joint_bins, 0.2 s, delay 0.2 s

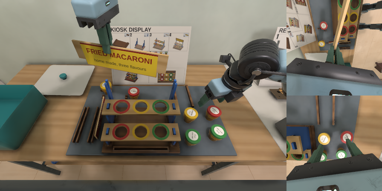R joints 122 58 -100 121 -95 79 -132, 461 -256 147, 17 4 -98, 25 -97 0, 74. L joints 137 23 -90 84 110 -101 -43, 509 101 335, 0 1 -100, -96 28 0, 5. Torso joints 434. Base. Head 0 50. Camera 176 0 520, 64 0 -77, 0 -100 0

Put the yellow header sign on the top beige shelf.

129 128 128 128 128 128 128 171 124 120 124 129 127 137 156 1 127 128 128 128 128 128
